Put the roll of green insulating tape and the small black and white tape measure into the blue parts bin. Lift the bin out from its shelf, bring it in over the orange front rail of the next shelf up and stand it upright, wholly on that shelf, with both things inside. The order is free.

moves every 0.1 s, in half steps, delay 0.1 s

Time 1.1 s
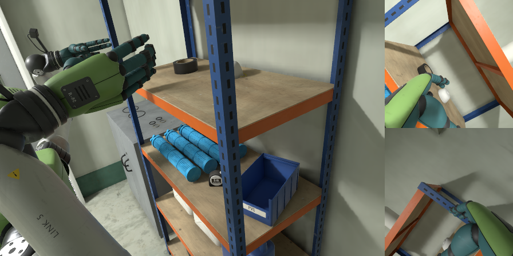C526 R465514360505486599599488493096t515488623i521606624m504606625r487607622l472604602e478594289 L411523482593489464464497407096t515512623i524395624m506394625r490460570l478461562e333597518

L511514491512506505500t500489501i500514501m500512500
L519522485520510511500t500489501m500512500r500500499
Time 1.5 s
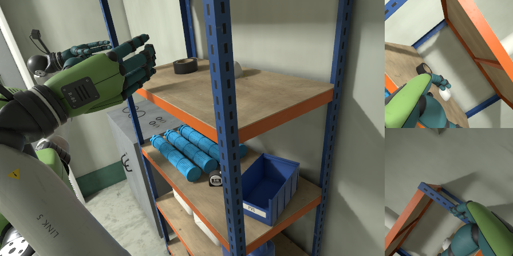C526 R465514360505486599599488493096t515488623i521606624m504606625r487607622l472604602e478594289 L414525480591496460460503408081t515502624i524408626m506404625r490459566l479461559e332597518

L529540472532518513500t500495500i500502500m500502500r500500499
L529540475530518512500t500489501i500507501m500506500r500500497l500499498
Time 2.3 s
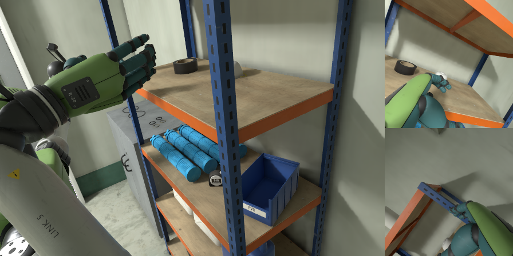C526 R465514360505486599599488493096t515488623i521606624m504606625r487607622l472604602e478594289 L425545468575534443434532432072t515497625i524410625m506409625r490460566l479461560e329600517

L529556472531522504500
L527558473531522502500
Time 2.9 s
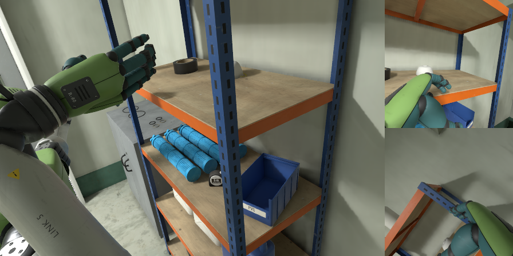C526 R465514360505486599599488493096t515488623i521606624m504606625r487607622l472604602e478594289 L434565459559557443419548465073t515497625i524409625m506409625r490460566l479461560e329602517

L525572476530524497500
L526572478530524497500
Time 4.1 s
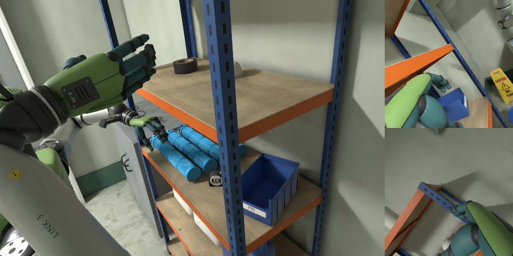C526 R465514360505486599599488493096t515488623i521606624m504606625r487607622l472604602e478594289 L453612450546581464432558544073t515497625i524409625m506409625r490460566l479461560e345607522

L553558511531520485500
L554554515531520485500
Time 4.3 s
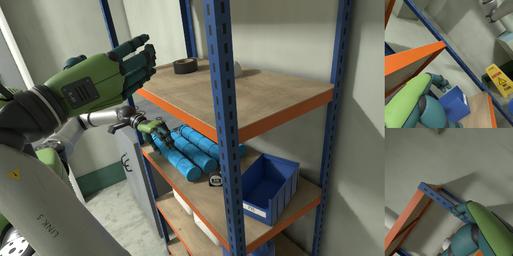C526 R465514360505486599599488493096t515488623i521606624m504606625r487607622l472604602e478594289 L459619451547582469439556556073t515497625i524409625m506409625r490460566l479461560e351609522

L554552518531520485500
L553548519531520485500
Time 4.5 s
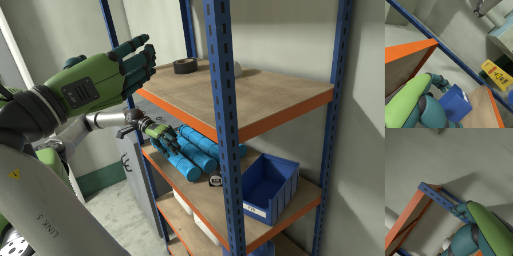C526 R465514360505486599599488493096t515488623i521606624m504606625r487607622l472604602e478594289 L465625453550583474446552566073t515497625i524409625m506409625r490460566l479461560e357612522

L552544521529522486500e551518495
L550540522529522486500
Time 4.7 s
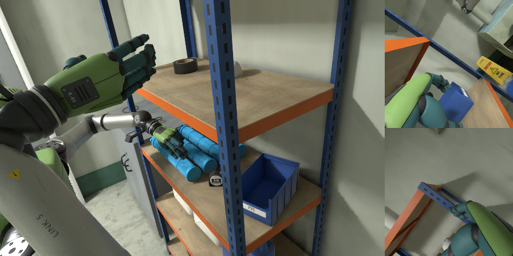C526 R465514360505486599599488493096t515488623i521606624m504606625r487607622l472604602e478594289 L471631455552583480455547576073t515497625i524409625m506409625r490460566l479461560e363615522

L550538522531522487500
L550538522531522487500
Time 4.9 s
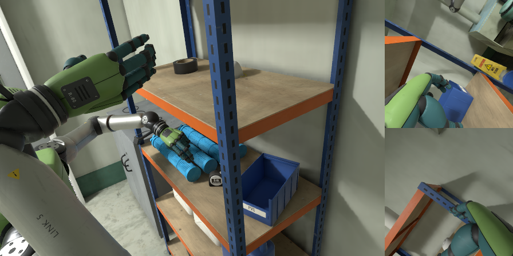C526 R465514360505486599599488493096t515488623i521606624m504606625r487607622l472604602e478594289 L476635457555582484464540584073t515497625i524409625m506409625r490460566l479461560e368617521

L549538524531522487500
L545540522529522489500
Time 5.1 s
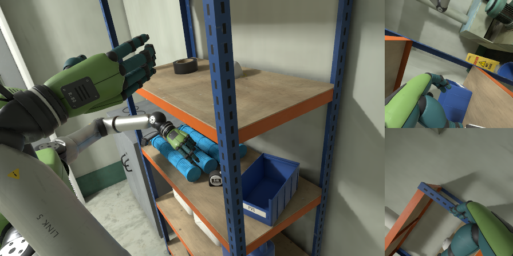C526 R465514360505486599599488493096t515488623i521606624m504606625r487607622l472604602e478594289 L482639460557581489473532591073t515497625i524409625m506409625r490460566l479461560e374619520

L545544522529522492500
L539546520527520492500e542508487
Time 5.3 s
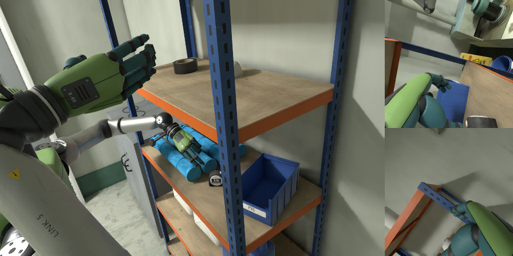C526 R465514360505486599599488493096t515488623i521606624m504606625r487607622l472604602e478594289 L487644463560580493482522596073t515497625i524409625m506409625r490460566l479461560e379621519

L532544516522516493500e532506489
L520528511514510497500
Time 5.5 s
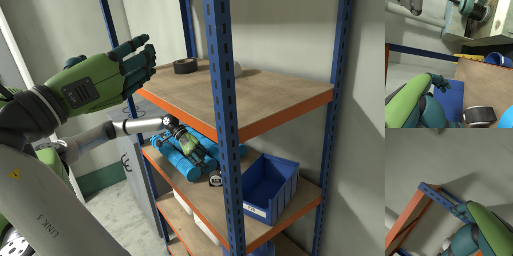C526 R465514360505486599599488493096t515488623i521606624m504606625r487607622l472604602e478594289 L491649465561579496490513599073t515497625i524409625m506409625r490460566l479461560e384622517

L510512504
L503502500501502499500
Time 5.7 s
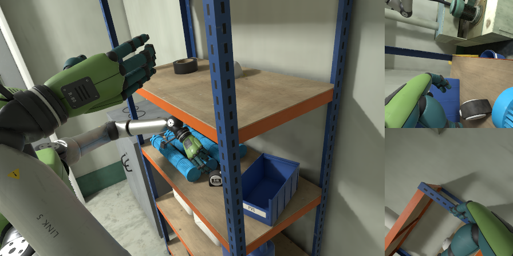C526 R465514360505486599599488493096t515488623i521606624m504606625r487607622l472604602e478594289 L494653466562578498494507600073t515497625i524409625m506409625r490460566l479461560e386623516

hold
hold
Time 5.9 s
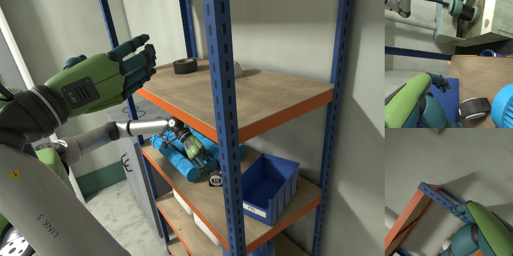C526 R465514360505486599599488493096t515488623i521606624m504606625r487607622l472604602e478594289 L494653466563578498495507600073t515497625i524409625m506409625r490460566l479461560e387623516

L500502500m501501500
L503510503503504500500t500496500i500505500m501505500
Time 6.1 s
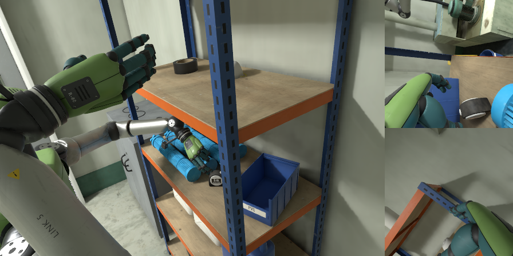C526 R465514360505486599599488493096t515488623i521606624m504606625r487607622l472604602e478594289 L494653466563578498495507600073t515497625i524409625m506409625r490460566l479461560e387623516

L507522504507510498500m500505500
L512536505511518497500t500496500m500505500
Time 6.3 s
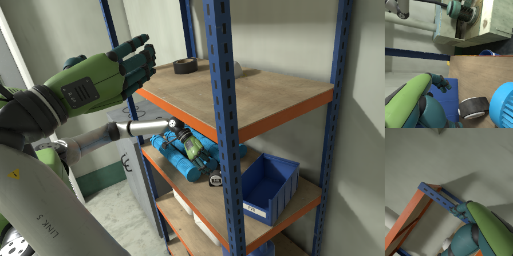C526 R465514360505486599599488493096t515488623i521606624m504606625r487607622l472604602e478594289 L494654467563578497498505600069t515496625i524412625m507412625r490460566l479461560e387624516

L512546505514520497500t500496500i500505500m500505500
L513548504514516497500t500496500i500505500m500505500
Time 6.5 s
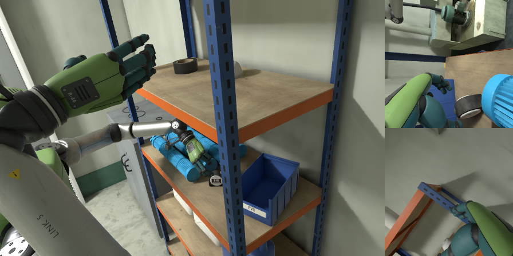C526 R465514360505486599599488493096t515488623i521606624m504606625r487607622l472604602e478594289 L496659467564577496505501600064t515493625i524414625m506414625r490460566l479461560e389625515

L514546502511512497500t500496500i500505500m500505500
L511536500507508498500t500496500i500505500m500505500
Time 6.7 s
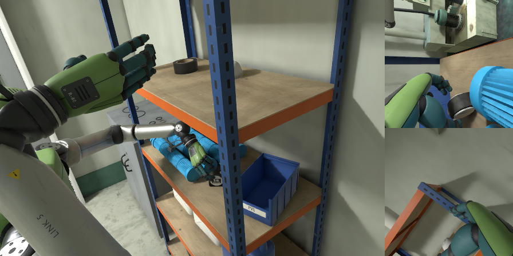C526 R465514360505486599599488493096t515488623i521606624m504606625r487607622l472604602e478594289 L497664468564576497511496599058t515491625i524418625m506418625r490460566l479461560e391627514

L508524500506504500500t500496500i500505500m500505500e510500495
L503512500t500496500i500505500m500505500
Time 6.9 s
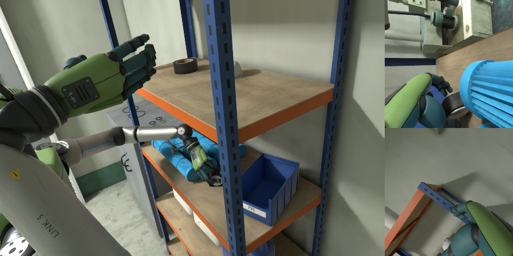C526 R465514360505486599599488493096t515488623i521606624m504606625r487607622l472604602e478594289 L498667468565576497513493599053t515489625i524421625m506421625r490460566l479461560e393629513

Lt500496500i500505500m500505500
Lt500496500i500505500m500505500
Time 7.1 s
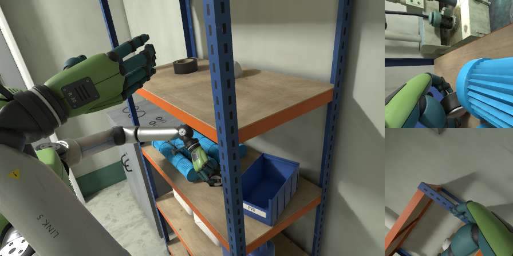C526 R465514360505486599599488493096t515488623i521606624m504606625r487607622l472604602e478594289 L499668468565576497513492599047t515486625i524424626m506424625r490460566l479461560e393628512

L500500500t500496500i500505500m500505500
L500500500500502500500t500496500i500505500m500505500
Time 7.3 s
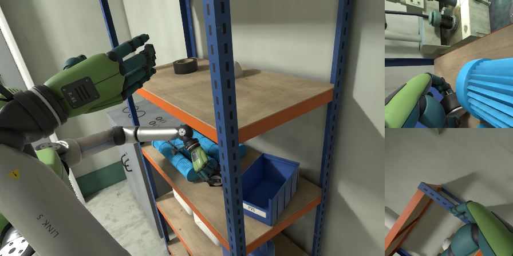C526 R465514360505486599599488493096t515488623i521606624m504606625r487607622l472604602e478594289 L498668468565576497513492599042t515484625i524427625m506427625r490460566l479461560e393628512

Lt500495500i500505500m500505500
Lt500495500i500505500m500505500
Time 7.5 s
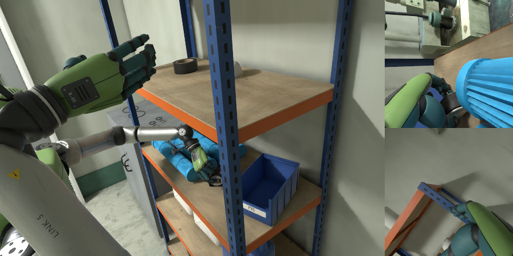C526 R465514360505486599599488493096t515488623i521606624m504606625r487607622l472604602e478594289 L498668468565576497514492599037t515482625i524430626m506430625r490460566l479461560e393628512

Lt500495500i500505500m500505500
Lt500495500i500506500m500505500
